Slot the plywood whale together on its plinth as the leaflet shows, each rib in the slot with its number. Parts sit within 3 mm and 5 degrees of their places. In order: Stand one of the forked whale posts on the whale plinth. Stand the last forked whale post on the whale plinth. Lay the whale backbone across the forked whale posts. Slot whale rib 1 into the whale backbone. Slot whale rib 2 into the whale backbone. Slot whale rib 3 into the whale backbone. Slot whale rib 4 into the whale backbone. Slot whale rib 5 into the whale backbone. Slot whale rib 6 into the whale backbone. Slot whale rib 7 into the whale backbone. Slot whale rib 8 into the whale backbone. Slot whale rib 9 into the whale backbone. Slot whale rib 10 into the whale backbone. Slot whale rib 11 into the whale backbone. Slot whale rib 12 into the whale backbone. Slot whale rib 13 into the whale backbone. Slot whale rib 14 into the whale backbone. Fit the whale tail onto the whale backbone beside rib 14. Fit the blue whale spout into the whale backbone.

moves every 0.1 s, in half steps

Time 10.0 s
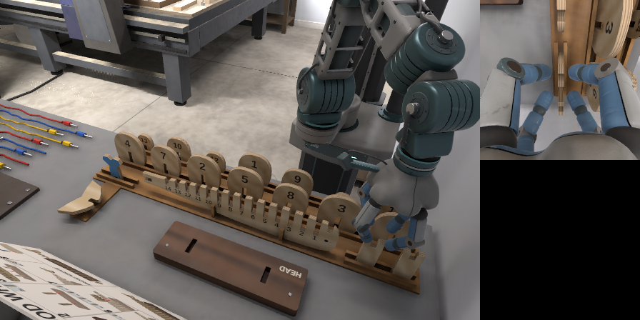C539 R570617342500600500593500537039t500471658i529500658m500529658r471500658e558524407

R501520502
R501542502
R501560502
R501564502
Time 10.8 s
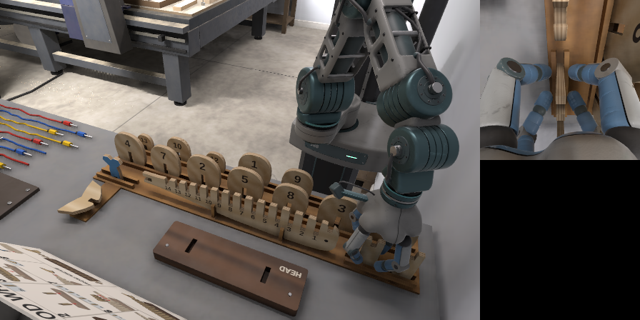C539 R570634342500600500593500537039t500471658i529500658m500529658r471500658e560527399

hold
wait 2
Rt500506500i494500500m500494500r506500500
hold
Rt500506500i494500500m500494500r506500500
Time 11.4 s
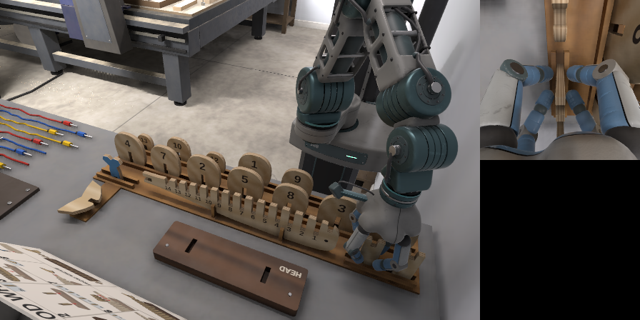C539 R570635342500600500593500537031t500475658i525500658m500525658r475500658e559527399

Rt500506500i494500500m500494500r506500500
Rt500506500i494500500m500494500r506500500
Rt500506500i494500500m500494500r506500500
Ri494500500m500494500r506500500
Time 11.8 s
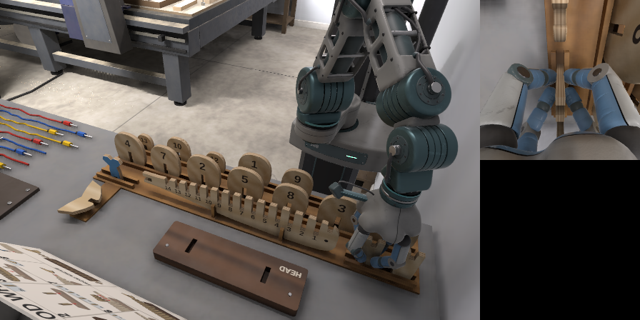C539 R570634342500600500593500537019t500482658i519500658m500519658r481500658e559527399

Rt500506496i490500495m500490495r510500495
Rt500517490i474500484m500474484r526500484
R500500500t500526482i461500470m500461470r538500470
Rt500527481i460500467m500460467r540500467
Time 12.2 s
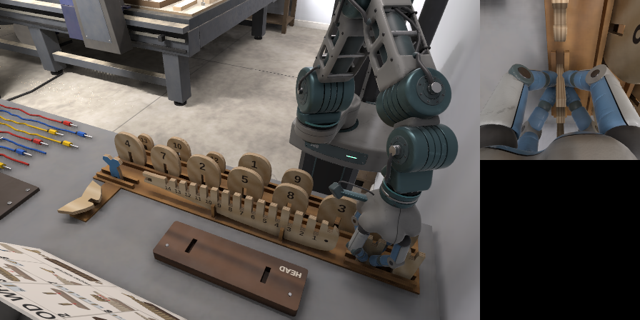C539 R570635342500600500593500537012t500485656i516500657m500515657r485500657e559527399

Rt500526482i461500468m500461468r538500469
Rt500525484
Ri462500469
hold
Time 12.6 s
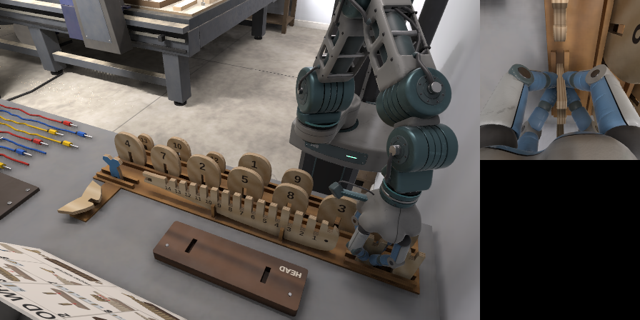C539 R570634342500600500593500537011t500486655i514500656m500516657r485500656e559527399

R500496500
R500478500
R500454500
R500424500t500522485i464500471
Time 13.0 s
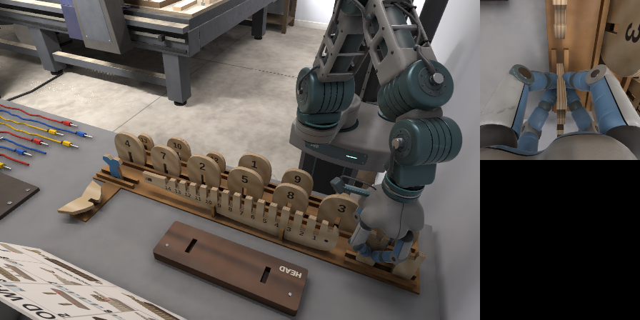C539 R570631342500600500593500537010t500487655i514500655m500516657r485500656e559526402

R499402498
R493388500501502502500
R479390501501510502500
R443426504500528500500
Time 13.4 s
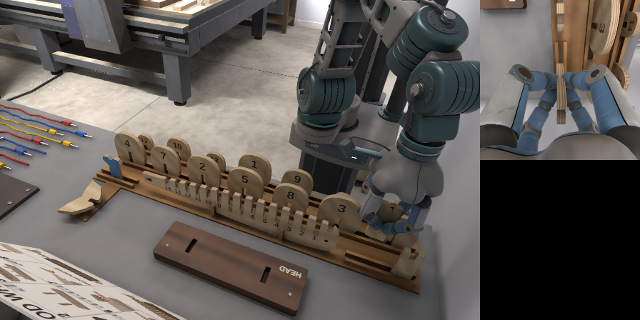C539 R568608342500600499594500535010t500487654i514500655m500516657r485500656e557523411

R405472505502546499500
R383508507502556499500
R380524507500560500500
R381530508501560502500t500522486i463501471m500460467r538501469
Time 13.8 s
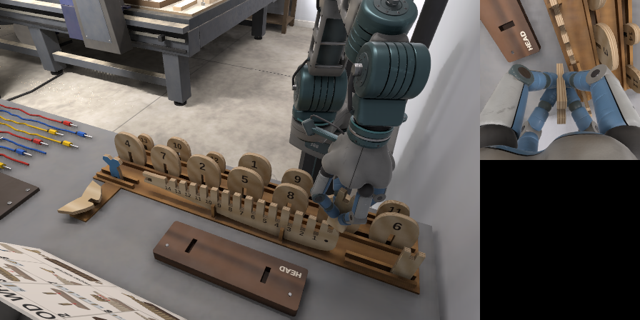C539 R546607344500600500600500498010t500486655i514500656m500516657r485500656e551523414

R380530509501558502500
R381530508500558500500
R381530508500558500500
R381530508500560500500
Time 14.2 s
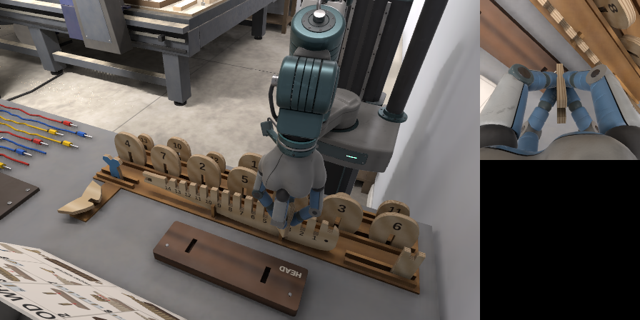C539 R521613346501600500590499456011t500486655i515500656m500515657r485500656e542524411

R381530508499560503500
R381530508499558503500
R384530509498556501500
R390528507498554501500
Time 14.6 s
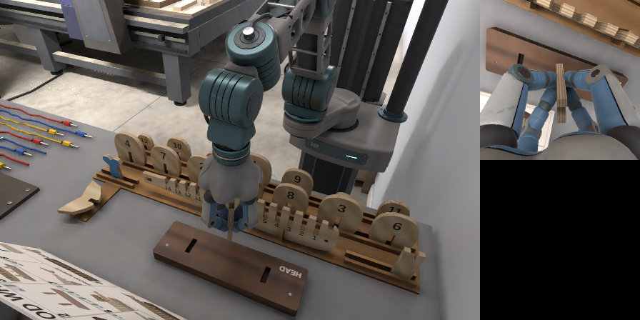C539 R496620348501600500564500423011t500485655i515500656m500515657r485500656e531529406

R401524505499550503500
R424520504501538502500i461501469m500460466r538501469
R447514503500526500500
R473506503498514501500
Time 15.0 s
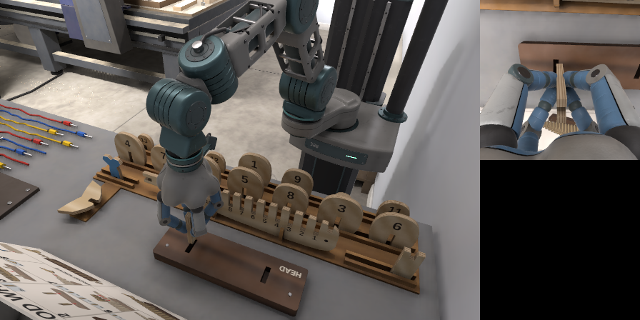C539 R480624350501600501539500408011t500485655i515500656m500515657r485500656e521534402

hold
hold
hold
hold
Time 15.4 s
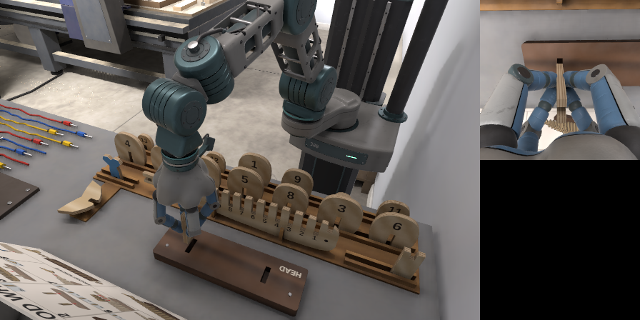C539 R479624350500600500537500407011t500485655i515500656m500515657r485500656e521534402

R499512498498498497500
R497522499495498492500
R496528501493500490500
R497526502492500491500
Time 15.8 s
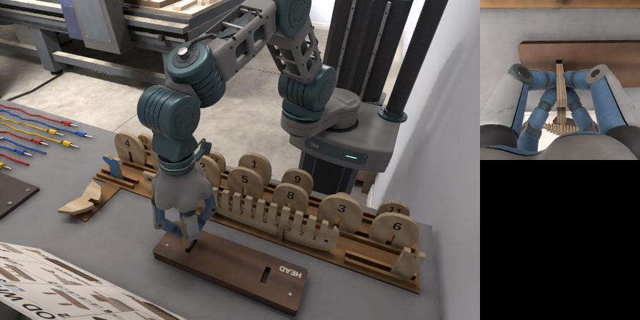C539 R478628349504600497537496407011t500485655i515500656m500515657r485500656e518536403

R498520501493500490500
R497512502495500492500
R496506501497498495500
R497502502
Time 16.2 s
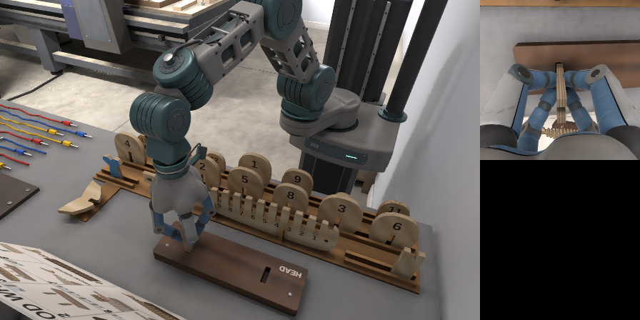C539 R478631350510599493537490408011t500485655i515500656m500515657r485500656e515537404

R496504501501502502500t500523487i461501469r538501469
R498504501503506505500
R503506498503502508500
R505506497505498511500
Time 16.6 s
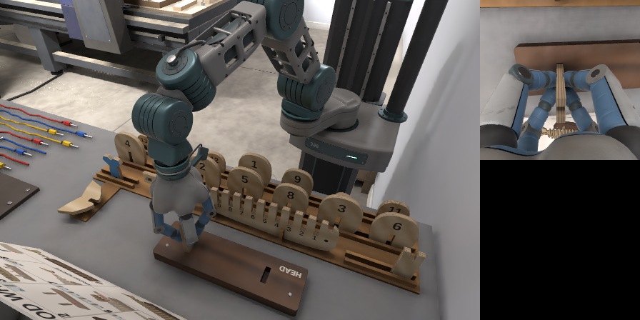C539 R478631350507600494536492407011t500485656i515500656m500515657r485500656e516537403

hold
R502502496
hold
hold
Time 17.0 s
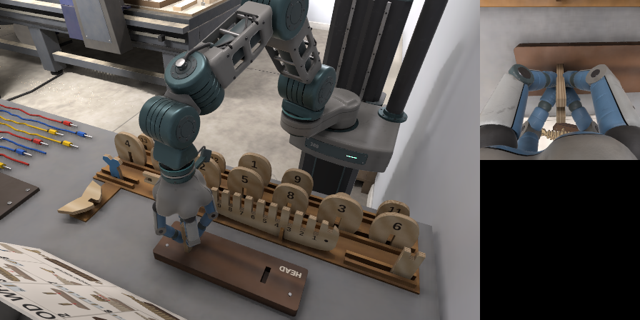C539 R478632350504600496537495407011t500485656i515500656m500515657r485500656e517537402

hold
R500500500498500501500
R500504500
R502510499499500503500
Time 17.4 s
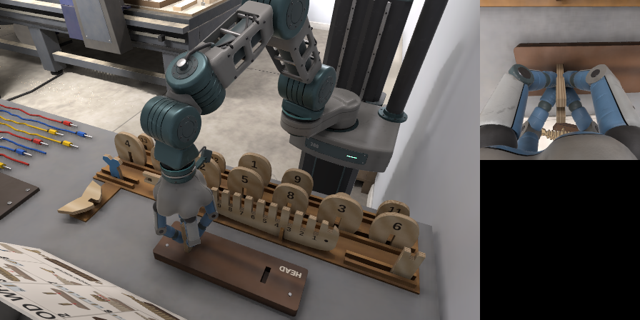C539 R478632350503600496537495407011t500485656i515500656m500515657r485500656e518536402

R502516499
R502516499502500503500
R502512499i461501469m500459465r538501469
hold
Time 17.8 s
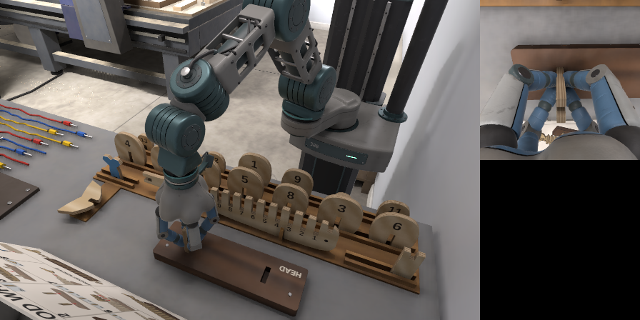C539 R478635349502600497537497407011t500485656i515500656m500515657r485500656e518537401

hold
Rt500517490i469501478m500467475r531501478
Rt500506497i489500494m500488493r511500494
Rt500499500i501500500m500501500r499500500
Rt500497500i503500500m500503500r497500500
Rt500495500i504500500m500504500r495500500
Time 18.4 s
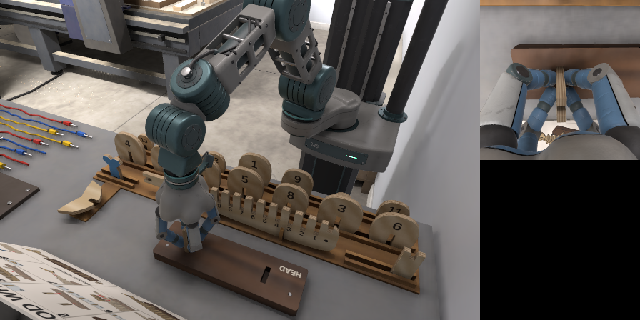C539 R478635349501600497537497407017t500483656i518500657m500518657r482500657e518537401

Rt500488501i511500500m500511500r488500500
R500502500t500487501i513500500m500513500r487500500
Rt500492501i508500500m500508500r491500500
Rt500499500m500502500r497500500
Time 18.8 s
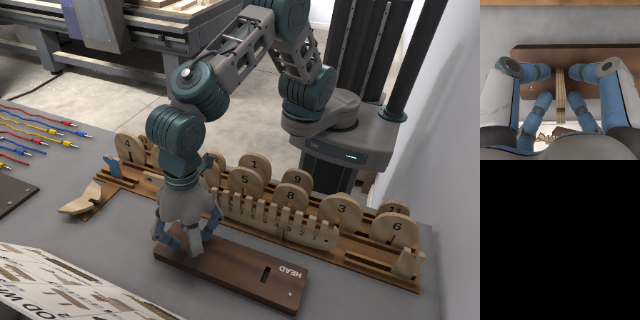C539 R478635349502600497537497407041t500470657i530500657m500530657r470500657e518537401

Ri499500500r501500500
Rt500501500
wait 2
R500476500
R500448500
R503416501
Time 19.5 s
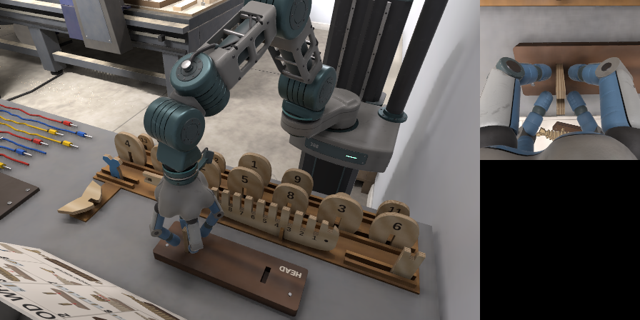C539 R478632349502600497537497407039t500471657i529500657m500529657r471500657e519535402

R509400499500496500500
R542406494500482500500
R578428492500466500500
R608464487501454502500
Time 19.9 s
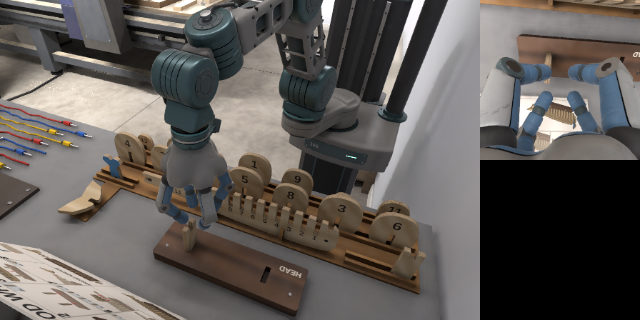C539 R487612348501600496548496413039t500471657i529500657m500529657r471500657e527529407

R623494484501448502500
R629508485503446501500
R629508485503448501500
R627508486501448502500
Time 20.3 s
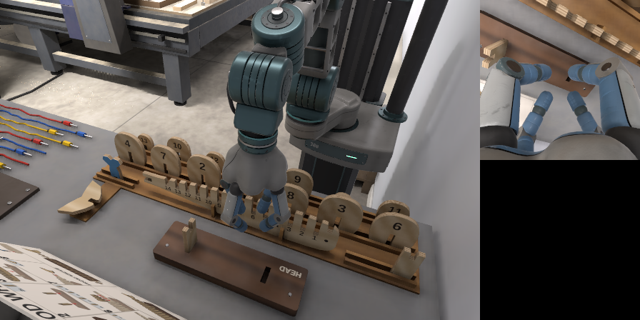C539 R509612345501600498574498433039t500471657i529500657m500529657r471500657e539525409

R627510486501446502500
R629510485500446500500
R629508485502446499500
R627508486502448499500
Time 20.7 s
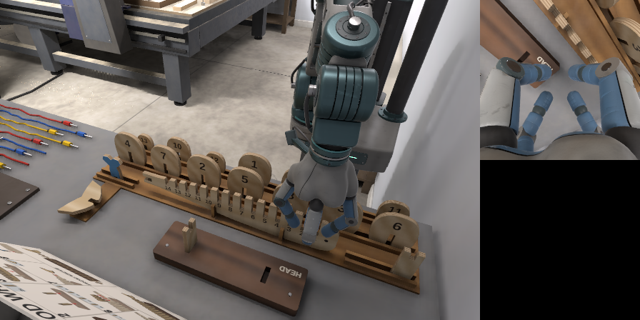C539 R540614341500600498596499471039t500471657i529500657m500529657r471500657e549524409

R626510485501448502500
R626510485501446502500
R627508486502446499500
R620508486502450499500
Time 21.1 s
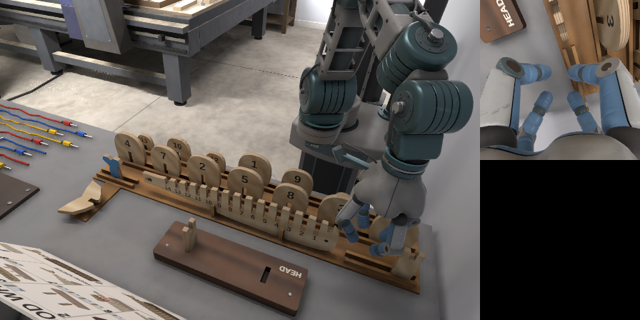C539 R566616338500600500599500510039t500471657i529500657m500529657r471500657e559524405

R609508488500456500500
R584506490500464500500
R558504493500476500500
R529502497499488498500
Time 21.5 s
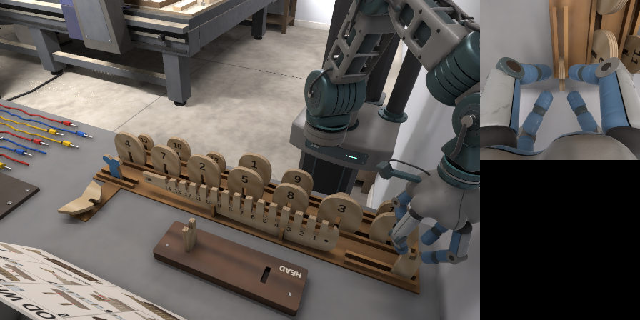C539 R584617336499600500594501534039t500471657i529500657m500529657r471500657e567525400

R511500498499496498500
hold
hold
hold
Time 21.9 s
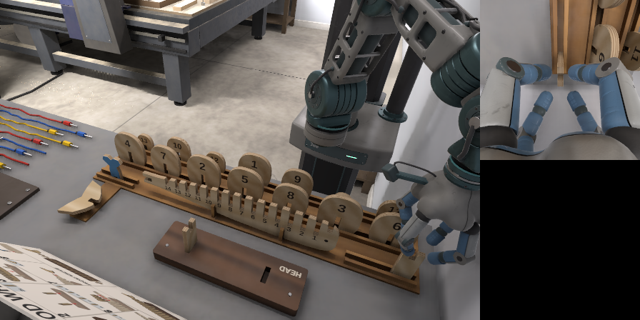C539 R586617335500600500593500538039t500471657i529500657m500529657r471500657e567525400

R498500501
hold
R498500501
hold
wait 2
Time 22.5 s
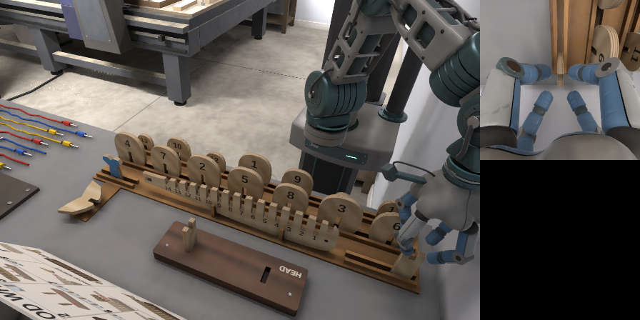C539 R586617335500600500593500538039t500471657i529500657m500529657r471500657e567525400

R500522500
R501544502
R500560500
R500562500
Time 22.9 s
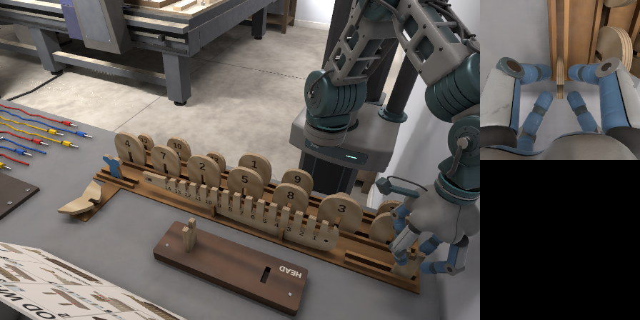C539 R586625335500600500593500537039t500471657i529500657m500529657r471500657e568527397

R498556501
R498546501
R501528502
hold
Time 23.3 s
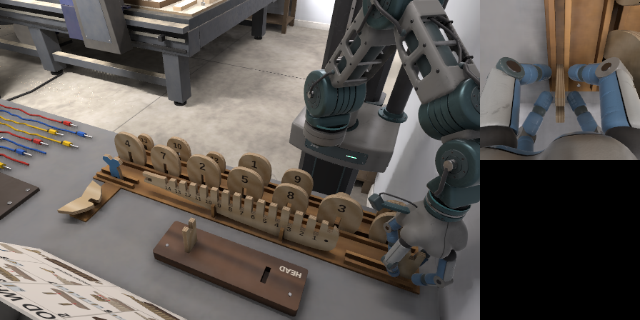C539 R586635335500600500593500537039t500471657i529500657m500529657r471500657e569529393

R500500500
hold
hold
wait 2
R502498499
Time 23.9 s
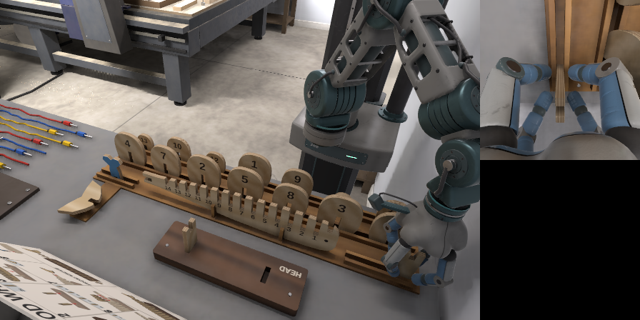C539 R586635335500600500593500537039t500471657i529500657m500529657r471500657e569529393

hold
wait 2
Rt500504500i496500500m500496500r503500500
hold
Rt500504500i496500500m500496500r503500500
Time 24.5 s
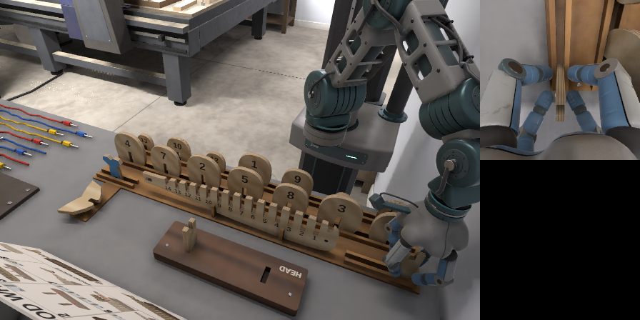C539 R586635335500600500593500537034t500474657i526500657m500526657r473500657e569529393

Rt500504500i496500500m500495500r503500500
Rt500504500i496500500r503500500
Rt500504500i496500500m500495500r503500500
Rt500505500i496500500m500495500r503500500
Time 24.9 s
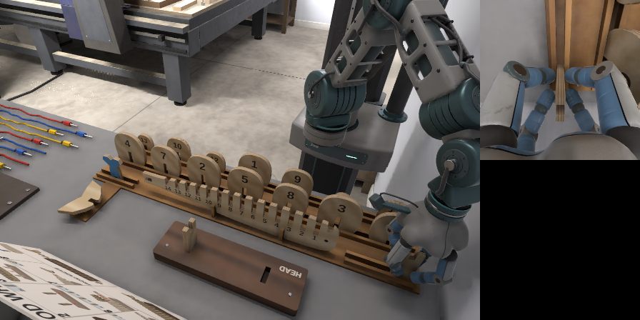C539 R586635335500600500593500537024t500479657i522500657m500521657r476500657e569529393

Rt500505500i496500500m500495500r503500500
Rt500505500i496500500m500495500r503500500
Rt500501500i500500501m500499500r499500501
Rt500510494i484500492m500484491r515500493
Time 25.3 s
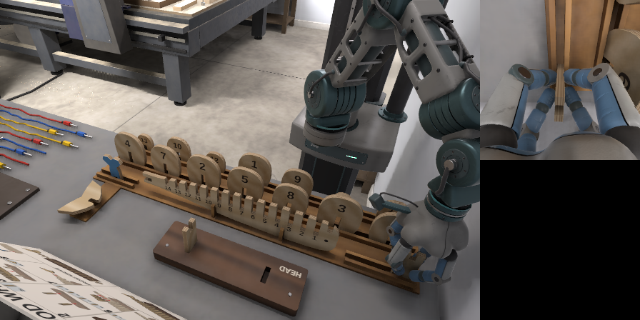C539 R586634335500600500593500537017t500482658i519500658m500518658r479500657e569529393

Rt500521487i469500479m500469479r530500481
Rt500528481i460500468m500460468r539500471
R500500500t500526482i462500470m500462470r536500473
Rr534500474
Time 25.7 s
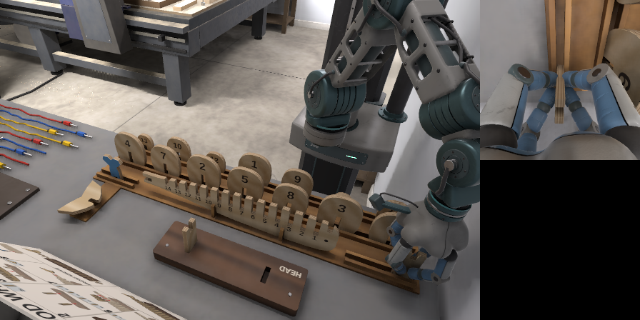C539 R586635335500600500593500538011t500485656i516500656m500515656r483500655e569529393

Rt500525483
hold
R500500500
hold
R500496500
R500478500
R497454499500502500500
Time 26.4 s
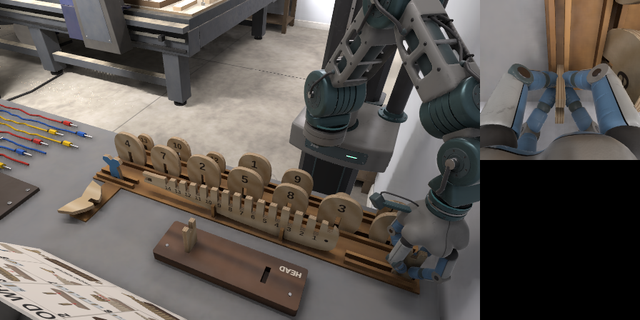C539 R586633335500600500593500537011t500485656i516500656m500515656r484500655e569528394

R483432499500512500500
R461424499500524500500
R433448496500542500500
R411480496502558499500
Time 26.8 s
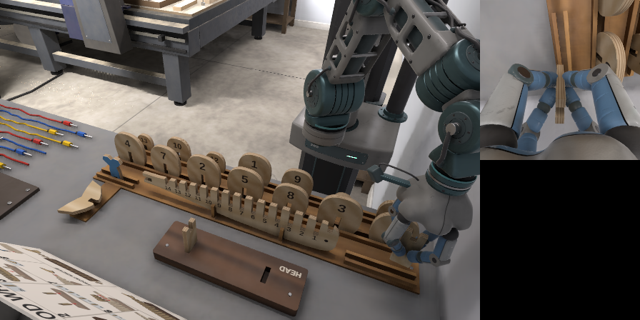C539 R579620335500600499598500521011t500485656i516500656m500515656r484500655e564525400

R400500496502566499500
R398506497501566502500
R400506496501566502500
R400506494500566500500
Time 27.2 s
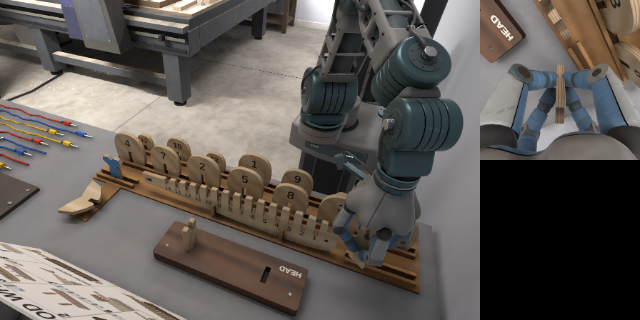C539 R558620335500600500596500473011t500485655i516500656m500515656r484500655e557526400

R399506495500564500500i462500470m501462470r533500476
R400504496500564500500
R400504496501566502500
R401504495499564503500
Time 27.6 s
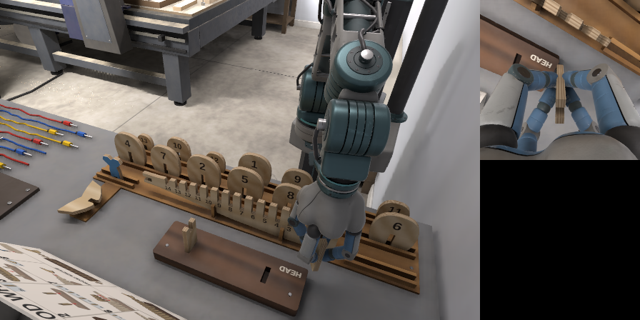C539 R537621334500600501573500432011t500485656i516500656m500515656r484500655e549527398

R407506496498560501500
R417506497498554501500
R438510497500540500500m501462470
R463516498500524500500m501462470
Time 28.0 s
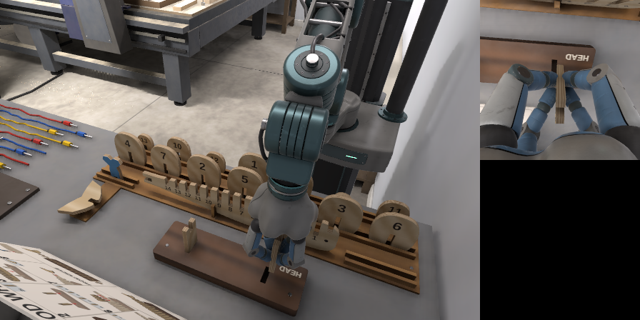C539 R519623333500600500542500409011t500485656i516500656m500515656r484500655e542530396

R484512498498512501500m501462470
Rm501462470
Rm502462470
Rm502462470
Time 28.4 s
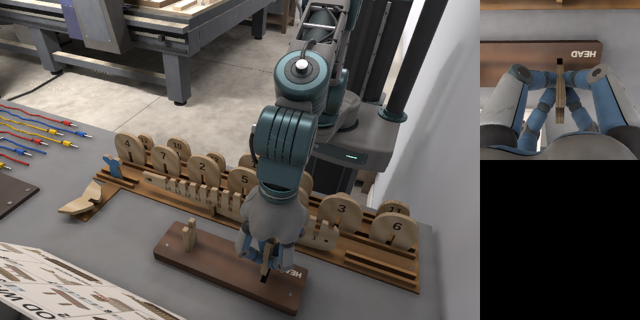C539 R517624333500600500537500407011t500485656i516500656m500515656r484500655e541530395

R500500500m502462470
R498504501m502462470
R499514503498500497500i462500469m502462470
R499524503497500495500t501525484m502462470
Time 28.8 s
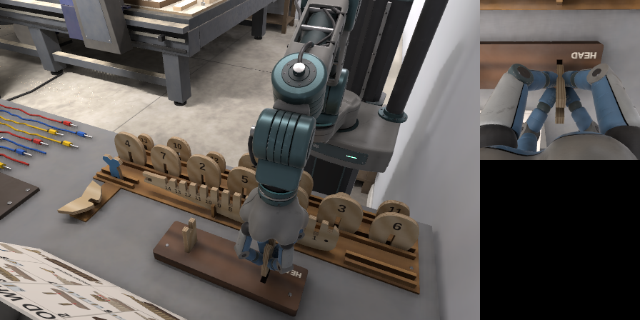C539 R517626333501600499537498407011t500485656i516500656m500515656r483500655e541530395

R497526502496500493500m502462469
R497522502496500493500m502462469
R497514502496500493500m502462469
R497508502497498495500m502462470
